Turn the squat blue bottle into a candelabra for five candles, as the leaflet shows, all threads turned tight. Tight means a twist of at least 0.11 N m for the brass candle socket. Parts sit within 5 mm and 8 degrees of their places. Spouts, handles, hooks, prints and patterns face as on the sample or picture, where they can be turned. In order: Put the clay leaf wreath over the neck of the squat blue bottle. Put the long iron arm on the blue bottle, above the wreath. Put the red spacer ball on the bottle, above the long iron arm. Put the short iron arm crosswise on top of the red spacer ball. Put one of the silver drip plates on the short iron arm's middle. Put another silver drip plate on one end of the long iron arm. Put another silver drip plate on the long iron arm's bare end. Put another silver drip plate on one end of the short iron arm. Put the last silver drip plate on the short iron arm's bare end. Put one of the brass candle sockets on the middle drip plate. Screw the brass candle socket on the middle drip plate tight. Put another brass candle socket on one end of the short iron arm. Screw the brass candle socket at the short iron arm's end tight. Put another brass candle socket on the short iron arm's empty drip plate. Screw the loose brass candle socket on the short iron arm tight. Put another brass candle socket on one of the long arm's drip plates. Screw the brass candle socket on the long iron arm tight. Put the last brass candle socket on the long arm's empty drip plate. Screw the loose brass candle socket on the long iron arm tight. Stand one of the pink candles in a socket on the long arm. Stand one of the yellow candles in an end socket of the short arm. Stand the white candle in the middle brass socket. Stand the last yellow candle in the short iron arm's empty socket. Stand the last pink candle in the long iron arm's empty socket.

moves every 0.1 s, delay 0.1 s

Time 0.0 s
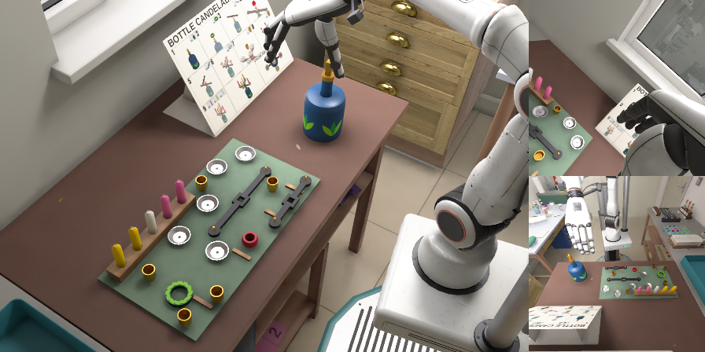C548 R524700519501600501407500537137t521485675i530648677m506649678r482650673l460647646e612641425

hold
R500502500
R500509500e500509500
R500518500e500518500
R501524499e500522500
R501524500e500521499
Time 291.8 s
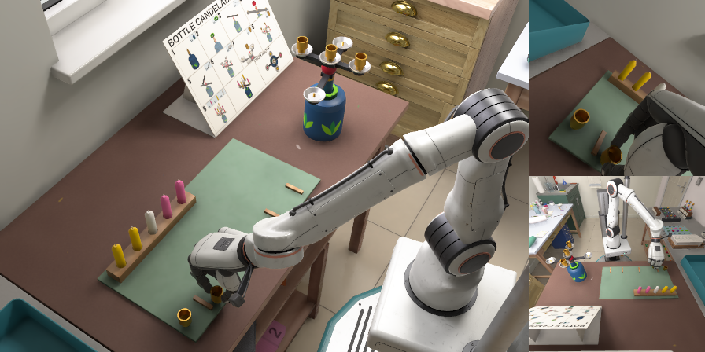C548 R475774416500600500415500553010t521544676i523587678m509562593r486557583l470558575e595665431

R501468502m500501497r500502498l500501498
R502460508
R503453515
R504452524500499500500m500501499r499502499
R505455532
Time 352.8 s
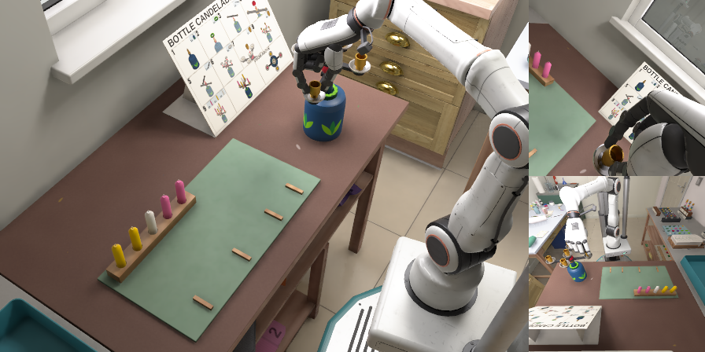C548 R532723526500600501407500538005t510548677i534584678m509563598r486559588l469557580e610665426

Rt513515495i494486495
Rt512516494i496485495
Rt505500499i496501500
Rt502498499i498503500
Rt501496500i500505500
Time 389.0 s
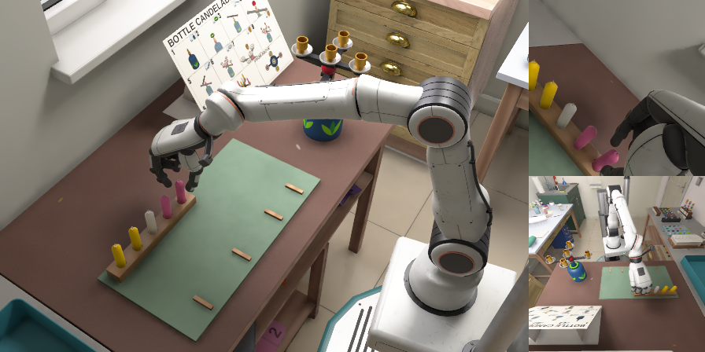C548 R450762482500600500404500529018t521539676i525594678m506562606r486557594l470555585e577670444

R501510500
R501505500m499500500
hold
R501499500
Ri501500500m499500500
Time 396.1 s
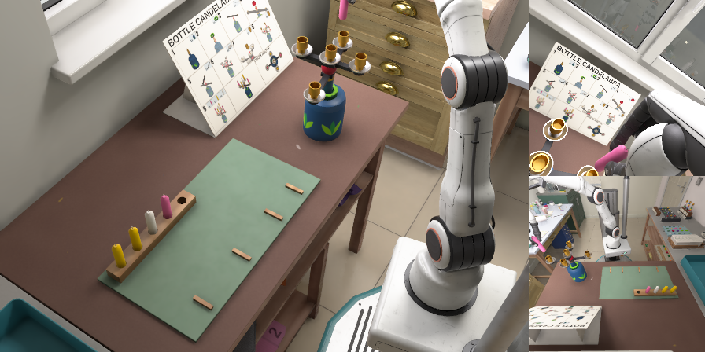C548 R552694578500600499424500565005t517548676i523584678m509564589r485561580l469559572e599672468

R502513501
R501506498
R500501498
hold
Rt503511497
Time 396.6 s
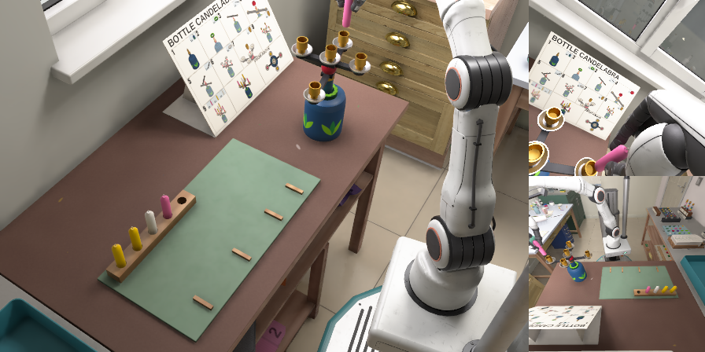C548 R555700580500600500425500567005t517548676i523584678m509564589r485561580l469559572e600671466

hold
hold
hold
R499499498
hold
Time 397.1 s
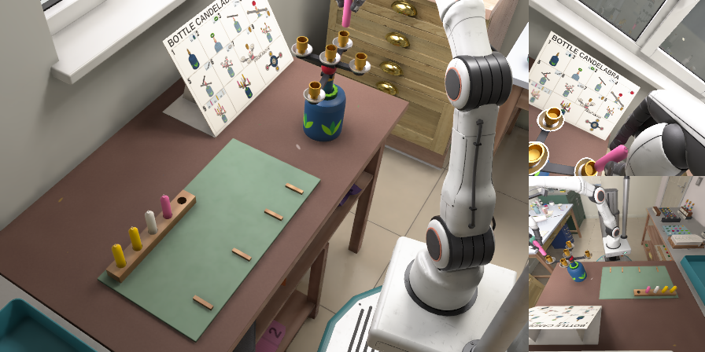C548 R554700580500600500425500567005t517548676i523584678m509564589r485561580l469559572e600671466

hold
hold
R501500499
R501502498
R500504497
R500504497501500501500
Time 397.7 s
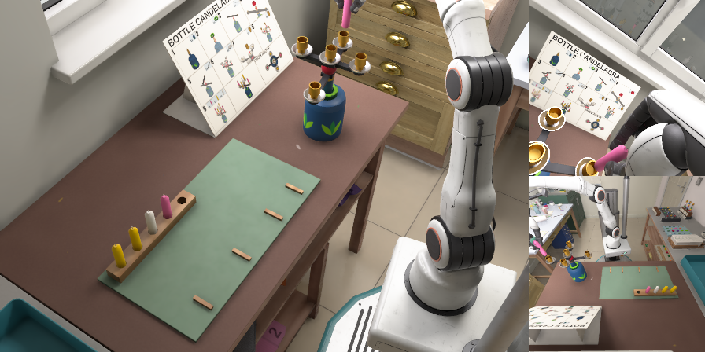C548 R554701580500600500425500567005t517548676i523584678m509564589r485561580l469559572e600670466

R500504497
R500504498
R500505499
R500505499
R500504499
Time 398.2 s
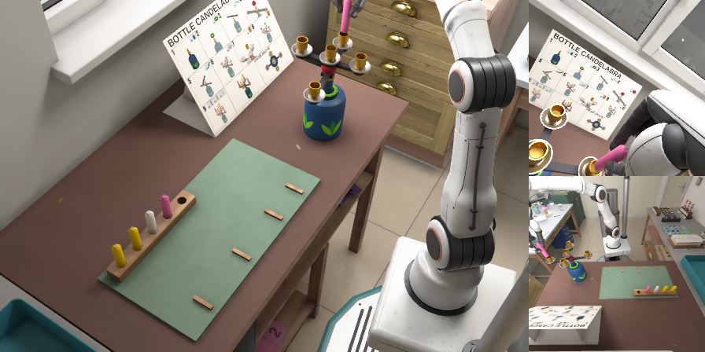C548 R554704579499600501425499567005t517548676i523584678m509564589r485561580l469559572e600670463

R500504498
R500504498
R500504499
R500503500
hold
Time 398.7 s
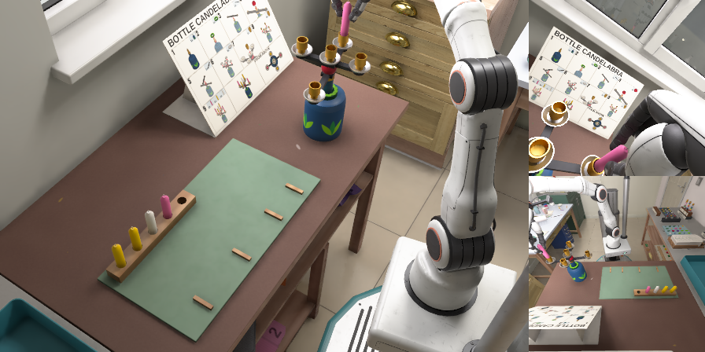C548 R554707579499600501425499567005t517548676i523584678m509564589r485561580l469559572e600669462

R501500499
hold
hold
R500501499t503516495i502483494m500499501
R500503499t504525492i504474490
R500505499t504526491i504473489
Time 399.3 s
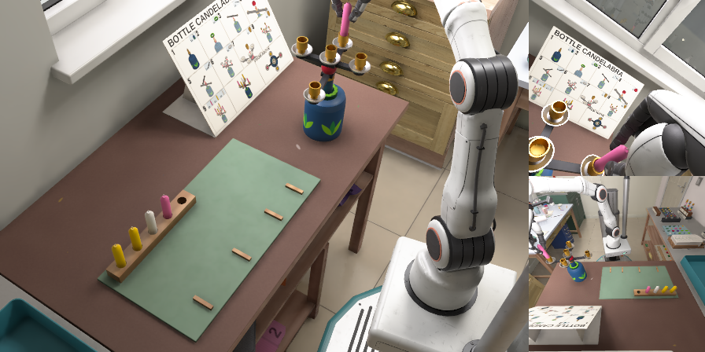C548 R554707579499600501425499567005t517548676i523584678m509564589r485561580l469559572e601669462

R500506499t505526491
R500507499i505474489m500501500
R501507500
R501508500
R500509499
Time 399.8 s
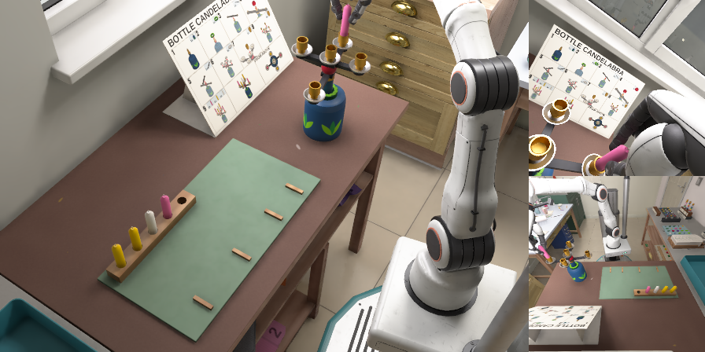C548 R554709579499600501425498567004t517548675i524583677m510564589r485561580l469559572e601669461

R500509499
R500508500
R500507500
hold
hold
R500502499
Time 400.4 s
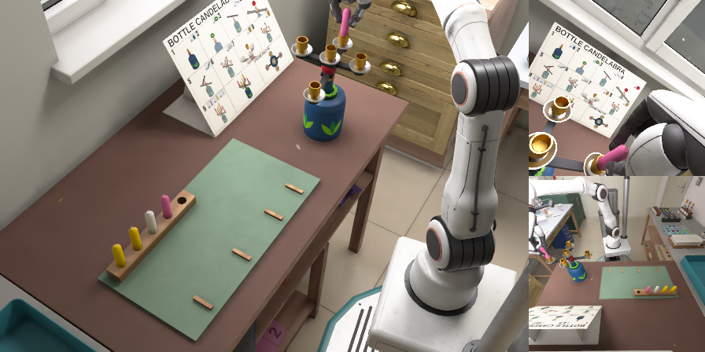C548 R554711579499600501425498567004t516548675i524583677m510564589r485561580l469559572e601669461

R500500499t505520494i502481493
Rt502507498i501493498
Rt500499500i500501500
Rt500499500i500501500
R500499500t500501500i500499500
R500494500t501500500i500499500
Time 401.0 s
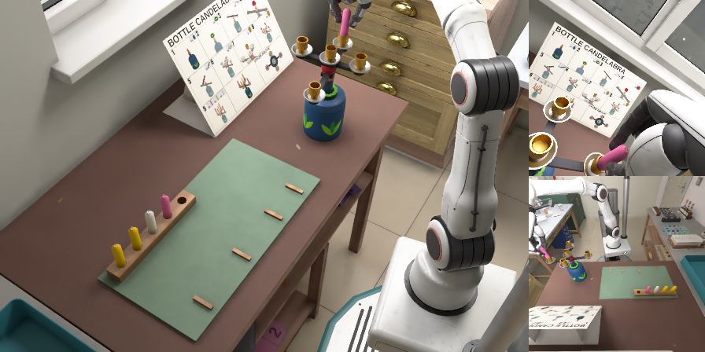C548 R554711579499600501425499567007t516547675i524585678m509564589r485561580l469559572e601669461

R500486499t501497500i500503500
R500475499t503493500i499508499m500501504r500500504l500500503
R499470497t504492501i497509500m500498509r500497508l500499505
R488475486500499500500t504495501m499499508r500498505l502496506
R477486474500498500500t502499501m499498510r500498507l501497507
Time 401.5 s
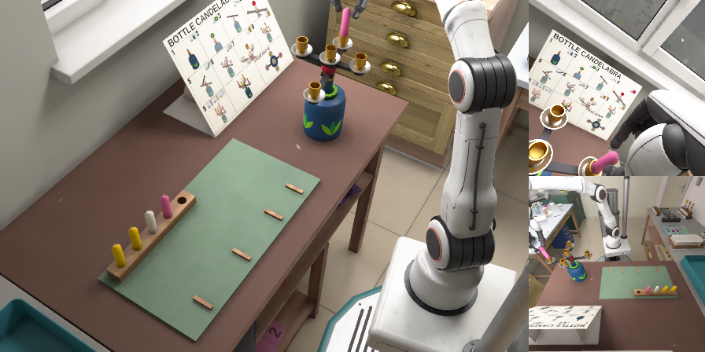C548 R554704579499600501425499567015t518541676i524590677m510565592r485561582l469559574e600670463

R469497466500497500500r500498507l500500504
R466505462500496500500t501501500i500499500m500499505r500498505l500501504
R466510462500496500500m500500503r500500503l501500502
R465511462499497500500r500500501
R466511462499497500500r500500501l501499501
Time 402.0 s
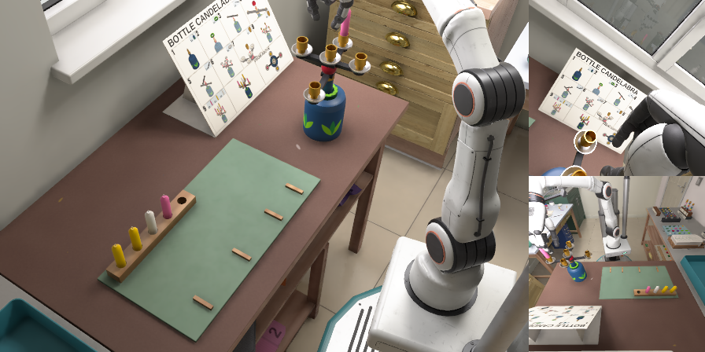C548 R537701562499600501422499562018t521539677i522595678m509561604r486557593l469556583e600666451

R466512462500496500500l501499501
R466512462500496501500
R466512463500497501500l500500501
R466513462499497501500
R466514462499496500500
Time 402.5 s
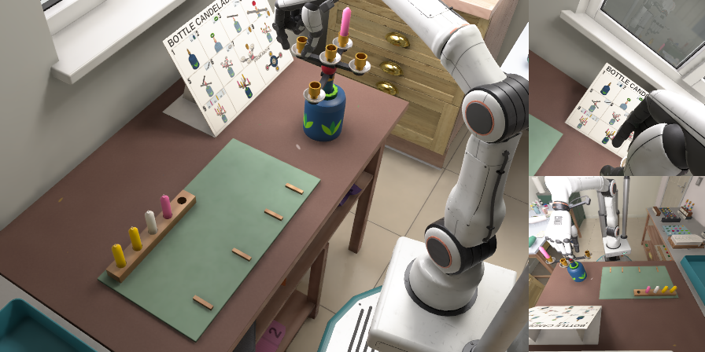C548 R518708542499600501418499557018t521539677i522594678m509561605r486557594l470555584e602665440

R466514463500496500500
R466514463500497501500
R466514462499497501500
R466514462499496501500
R467514464500496501500
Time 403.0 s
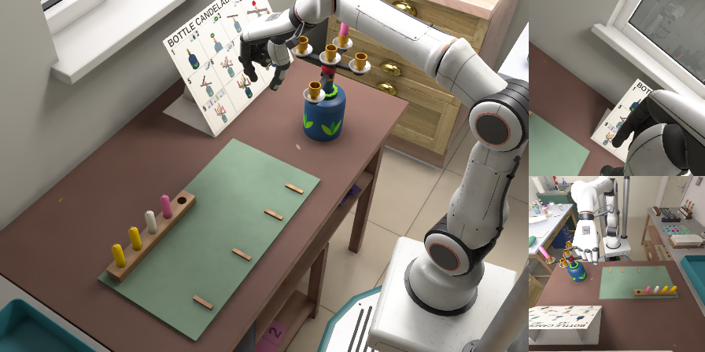C548 R499716521500600500415500552018t521539677i522594678m509561605r486557594l469556585e603665437

R467514464500497501500
R467515463499497501500
R466515463499496501500
R466515464500496501500
R467516464500497501500
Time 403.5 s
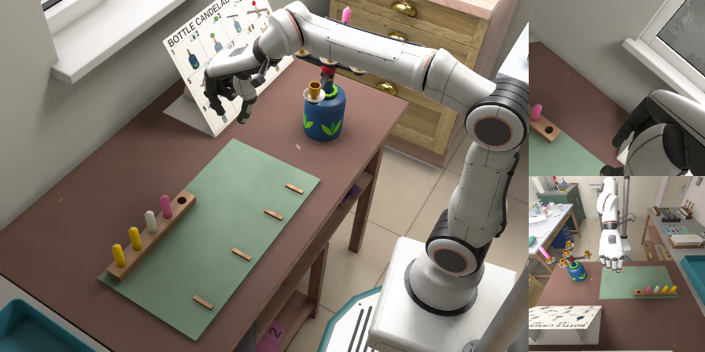C548 R480725501500600500411500546018t521539677i522594678m509561605r486557594l469556585e600665437

R467516463499497501500
R467515464499496500500
R467515465499496501500
R467516465500497501500
R468516465500497501500
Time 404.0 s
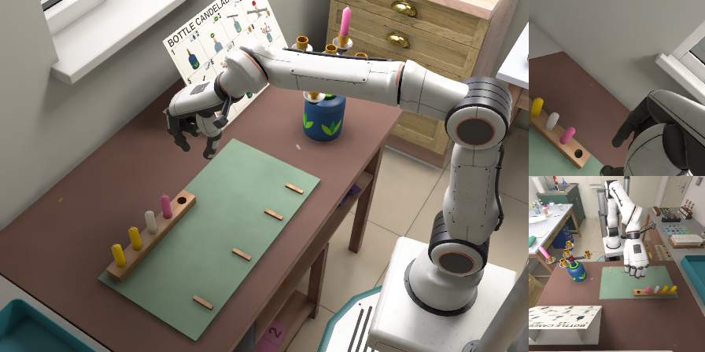C548 R461733481501600500408500540018t521539677i522594678m509561605r486557594l469556585e591666439

R467515464499496501500
R467516464499496501500
R467516465499497501500
R469516466499497501500
R470516467500497501500
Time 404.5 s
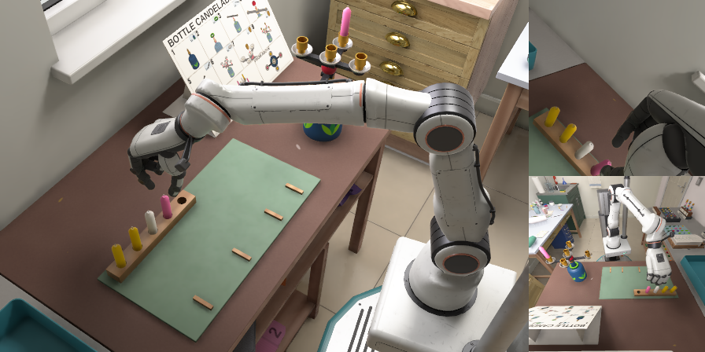C548 R442743461501600500406501534018t521539677i522594678m509561605r486557594l469556585e576670439

R474514472500497501500
R480511478
R487508486499498502500m499500500
R492506492
R497502498
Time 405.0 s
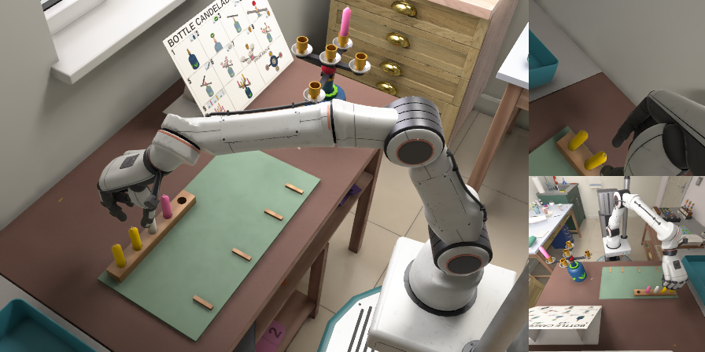C548 R429750447501600500404501530018t521539677i522594678m509561605r486557594l469556585e565675436

R500499500
Ri501500500
hold
R501499501
hold
R502499502
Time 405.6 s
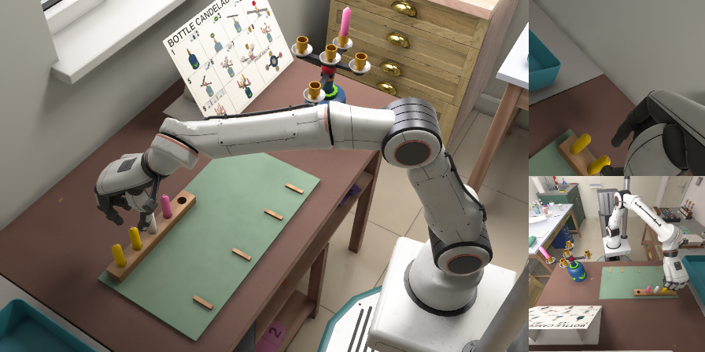C548 R428751446500600500404500529017t521539677i523594678m508561605r486557594l469556585e564675436

hold
R502498502
hold
R501499501
hold
R501502501
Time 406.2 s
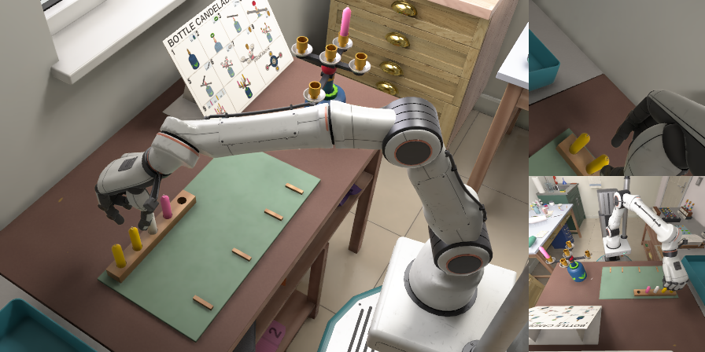C548 R428751447500600500404500529017t521539677i523594678m508561605r486557594l469556585e564675436

R500508501
R500516501
R501523501
R501523501
R501520501
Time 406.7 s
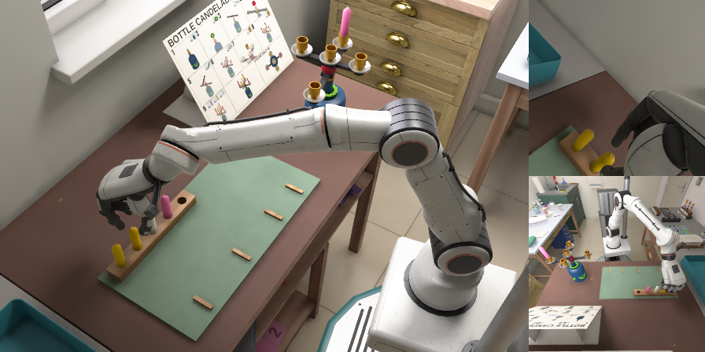C548 R428758447500600500404500529017t521539677i523594678m508561605r486557594l469556585e563676437

R501514501
R501509501
R501504501
hold
R502499500
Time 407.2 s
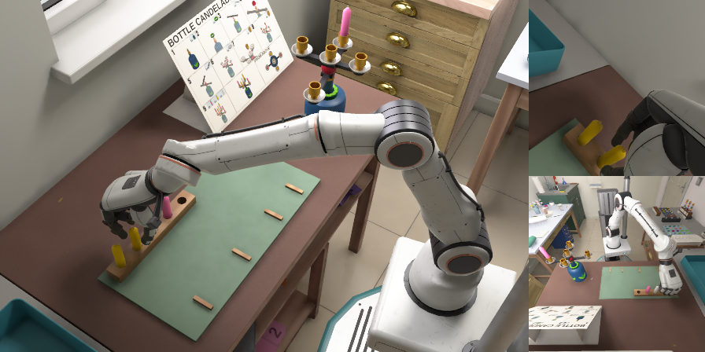C548 R428766447500600500404500529017t521539677i523594678m508561605r486557594l469556585e561676437

Rt500502500i499499500
Rt500505500i500496500
Rt500505500
Rt500505500i500496500
Rt500504500i500496500
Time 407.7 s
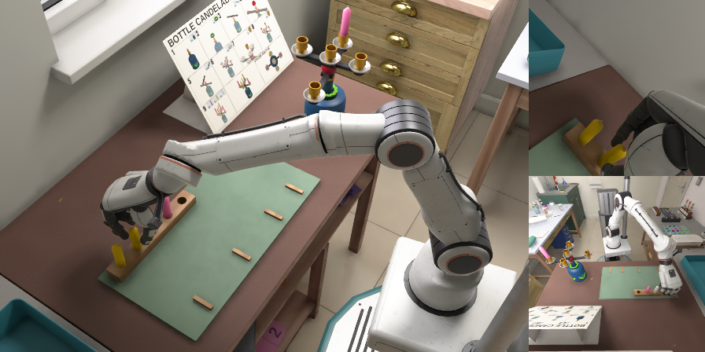C548 R428766447500600500404500529012t521543677i523591678m508561605r486557594l469556585e561676437

R501499501t500504500i500496500m499501501
Rt500504500i501495500
Rt500505500i501495500
Rt500501499i500499499
Rt500506498i500495498m501500498r500500498l501500498
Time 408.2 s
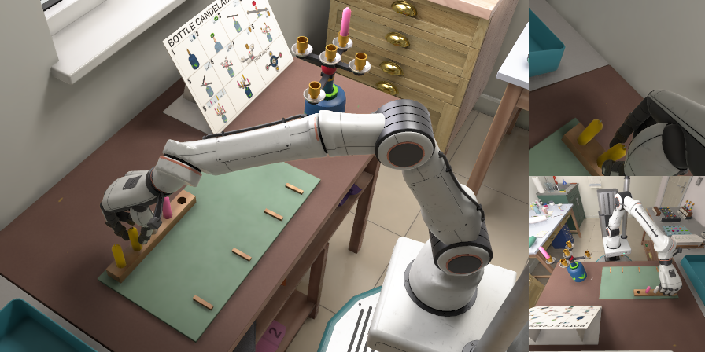C548 R428766447500600500404500529005t522548677i524587679m507562606r486557594l469556585e561676437

Rt501511497i500490497m501499495r500500496l501501496
Rt501513496i501489496m501500495r500500496
Rm500500495r500500496l501501496
Ri500488496m501500496r500500496l501501497
Ri500488497m501500496r500501496l501501497
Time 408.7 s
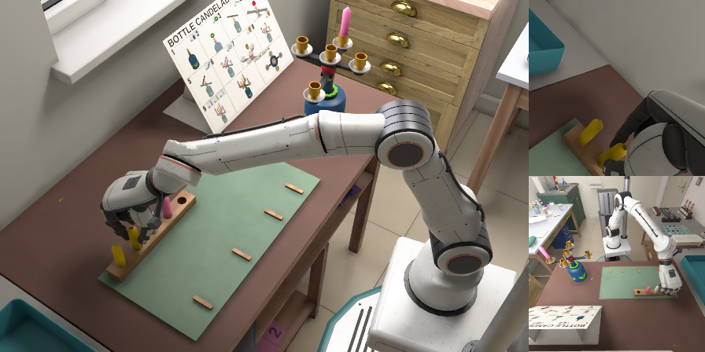C548 R428766447500600500404500529004t521549676i524586678m508562601r486557589l470557580e561676437

Ri501488497m501500496r500501496l500501497
Rm500500496r500501496l500501497
R501498500m500500496r500501496l500501497
R501493500m500500496r500501496l500501497
R501485500m500500496l500501497
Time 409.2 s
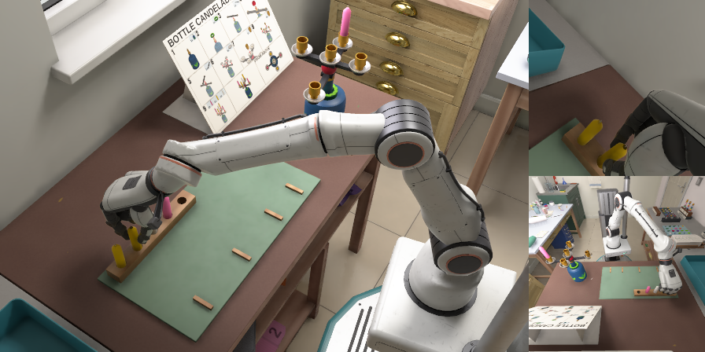C548 R428766447500600500404500529004t521549676i522586678m509563594r486558583l469559575e561676437

R501475501m500501496r499502498
R502467502500501500500
R504457504500502500500
R507450507500503500500r500502499
R512448513500503499500
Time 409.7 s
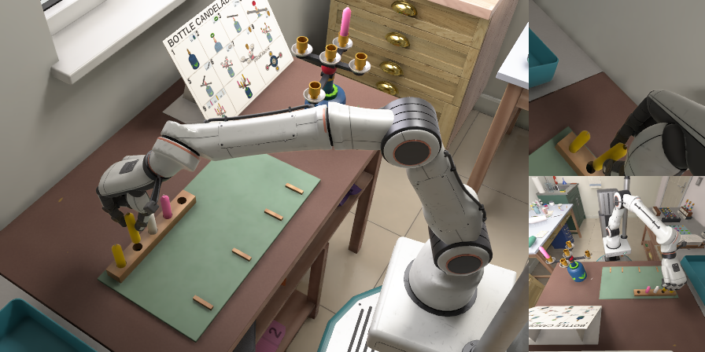C548 R428751448500600500405500531004t521549676i522586678m510564589r486560580l469560572e564675437

R516450519500503499500
R520454524500503500500
R524457527500503500500
R526461530500503499500
R528464533500503499500
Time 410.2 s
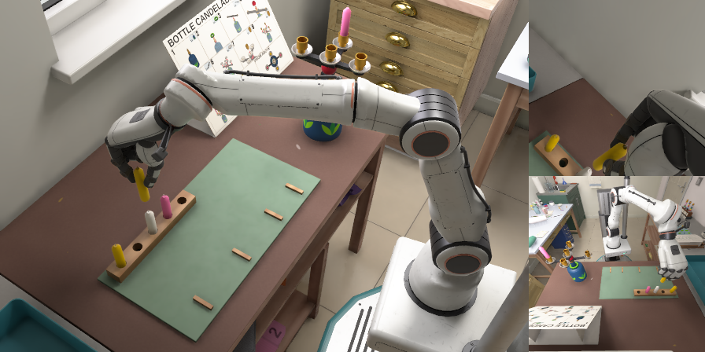C548 R437725458499600500407499536004t521549676i522586678m510564589r486561579l469560572e573671438

R531469536500503499500
R532472537500502499500
R533475538500503499500
R534477539500503499500
R534480539500503499500
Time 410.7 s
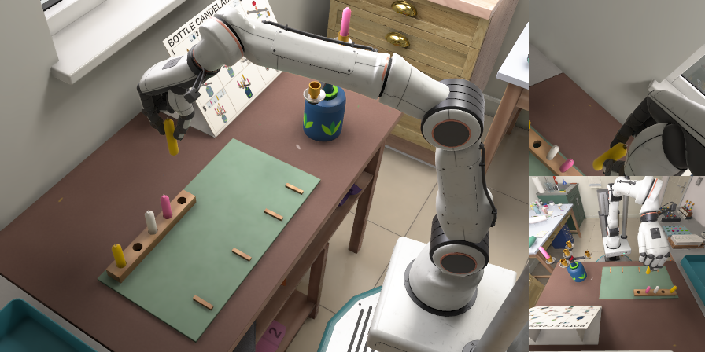C548 R454709477500600500409500541004t521549676i522586678m510564589r486561579l469560572e583668441

R534481540501503499500
R535483540501503500500
R535485541500503500500
R535487541500503499500
R535489542501503499500t500512497
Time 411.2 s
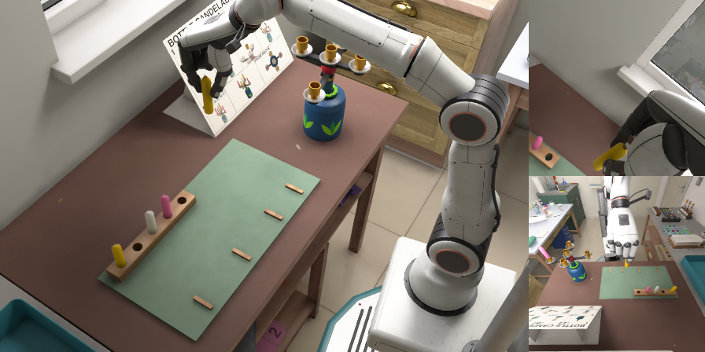C548 R472699499499600499411499546004t521549676i522586678m510564589r486561579l469560572e591666442

R536489542501503499500
R535490541500503499500
R535492541500504499500
R536493542501504499500
R536493542501503499500
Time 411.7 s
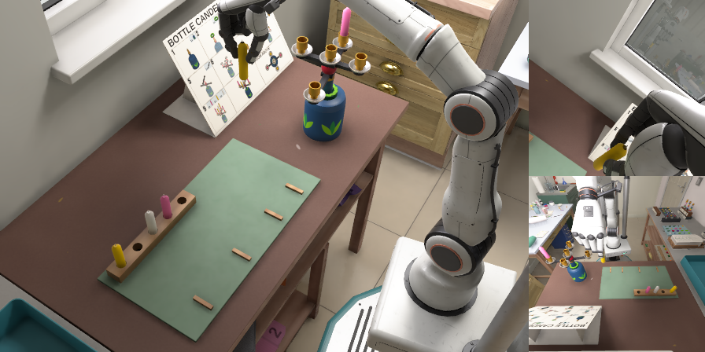C548 R491694522500600499414500552004t520549676i522586678m510564589r486561579l469560572e594666444

R535494541500503500500
R536497542500503500500
R536498541501503499500
R534498540501503499500
R533499538500503499500
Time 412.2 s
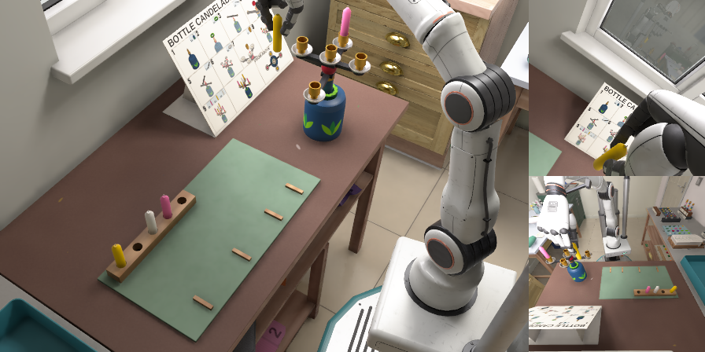C548 R511692544499600500417500556004t520549676i522586678m510564589r486561579l469560572e595667451

R528501532500503499500
R522502525
R515502516501501500500
R510502510501501500500
R505501504
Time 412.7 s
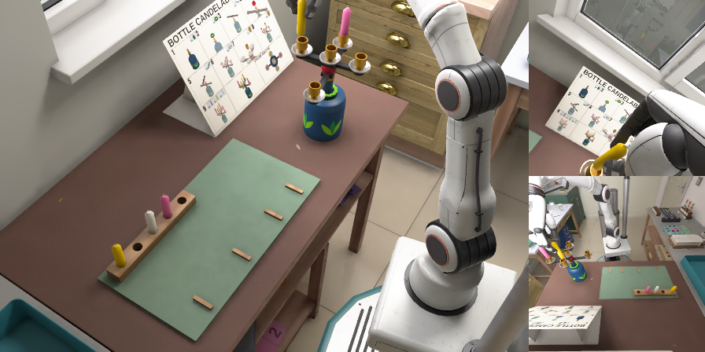C548 R525692560500600499420500559004t520549676i522586678m510564589r486561579l469560572e594669459

hold
hold
hold
hold
R500500498
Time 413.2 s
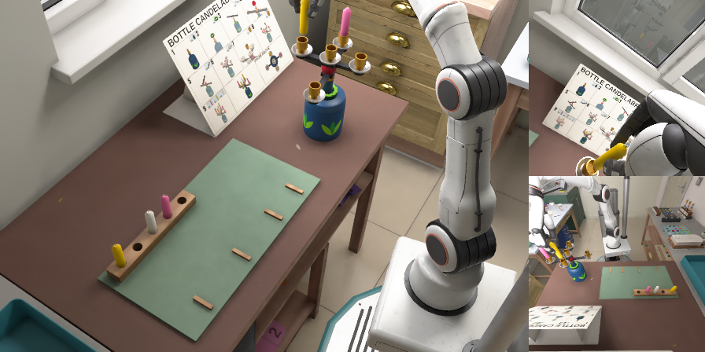C548 R526693562500600500420500560004t520549676i522586678m510564589r486561579l469560572e594669459

R499500497
hold
hold
hold
R501500499
R501502499
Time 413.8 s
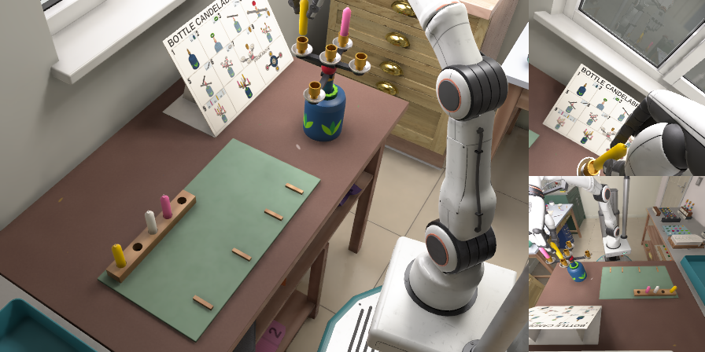C548 R526693561500600500420500560004t520549676i522586678m510564589r486561579l469560572e594669459

R502503500500500501500
R502504500
R501504499499500501500
R500504499
R501504499500500501500
